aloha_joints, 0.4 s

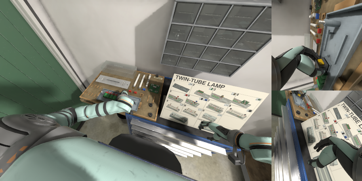R joints 19 98 -55 141 46 -34 53, 281 -280 1060, 0 0 -100, 82 57 0, 37, tips 13 15 104, 20 64 106, 5 64 105. L joints 18 37 -50 126 33 -137 88, 365 238 1025, 7 62 -78, -100 4 -7, 31, tips 13 -17 104, 20 -61 105, 5 -60 105. Torso joints 434. Base. Head 18 52. Camera 64 22 1559, 58 19 -79, 31 -95 0
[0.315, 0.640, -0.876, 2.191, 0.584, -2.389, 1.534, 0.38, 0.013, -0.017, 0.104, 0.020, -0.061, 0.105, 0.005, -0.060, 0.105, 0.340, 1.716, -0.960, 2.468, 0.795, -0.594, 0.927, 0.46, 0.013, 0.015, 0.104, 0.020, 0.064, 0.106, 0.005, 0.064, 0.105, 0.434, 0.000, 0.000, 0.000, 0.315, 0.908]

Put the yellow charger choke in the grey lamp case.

[0.313, 0.652, -0.851, 2.200, 0.635, -2.368, 1.505, 0.20, 0.014, -0.034, 0.100, 0.019, -0.052, 0.103, 0.005, -0.053, 0.103, 0.340, 1.717, -0.960, 2.468, 0.795, -0.594, 0.927, 0.46, 0.013, 0.015, 0.105, 0.020, 0.064, 0.106, 0.005, 0.064, 0.105, 0.434, 0.000, 0.000, 0.000, 0.314, 0.908]
